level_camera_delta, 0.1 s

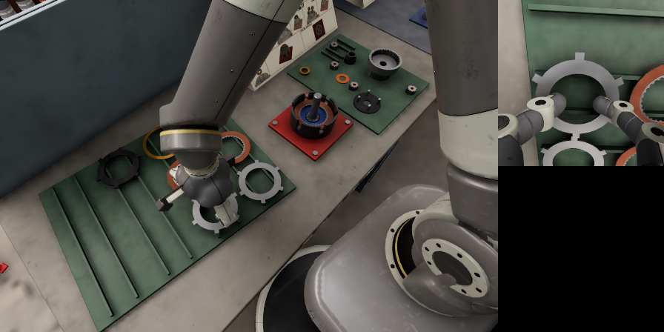R -93 623 264, -1 100 0, -60 -1 80, 31, tips 0 -30 174, 30 123 159, 0 25 176, -30 125 157. Base. Camera 670, -2 86 50, 100 2 0

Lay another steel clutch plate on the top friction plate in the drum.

R500498500500500500545t500482503i500502498m500528504r500500500 B500500500
